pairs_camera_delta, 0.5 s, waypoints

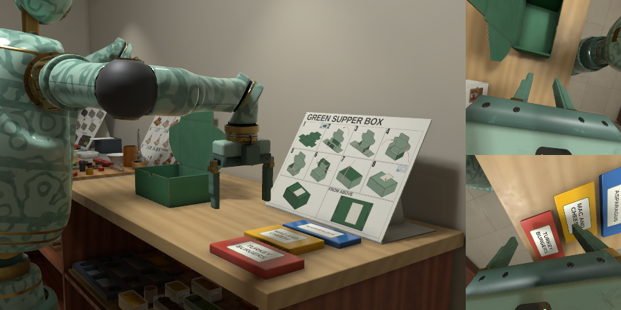R 18 89 983, 0 99 17, 87 -8 48, 110. L -334 -145 1576, 20 97 -15, -81 8 -58, 40. Base. Camera 327, 0 -99 -13

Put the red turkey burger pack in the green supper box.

R: position x=+25 y=+46 z=-53 rotation rx=-1.5 ry=-6.0 rz=-0.8 | L: position x=+0 y=+0 z=+0 rotation rx=+0.1 ry=+0.0 rz=+0.0 | base forward=+0 left=+0 turn_left=+0.0
